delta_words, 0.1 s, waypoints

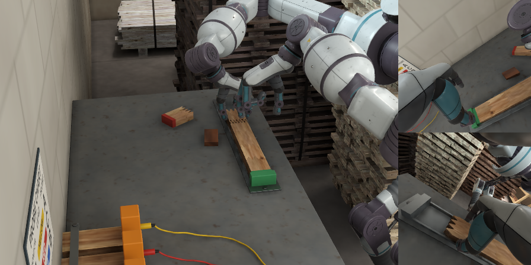R 106 948 1863, 0 100 1, 99 0 16, 33, tips 22 22 153, 21 94 155, 9 56 79. L 152 776 1547, 0 100 0, 99 0 16, 53, tips 21 -8 153, 21 -107 155, 9 -54 93. Base. Camera 985, -1 48 88, 100 2 0

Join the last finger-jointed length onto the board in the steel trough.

R right 2 down 1 near 11 tipaway 0 close 15t501524496i503477496m500500500 L right 0 open 1t500501500i500501500m500500499 B500500500
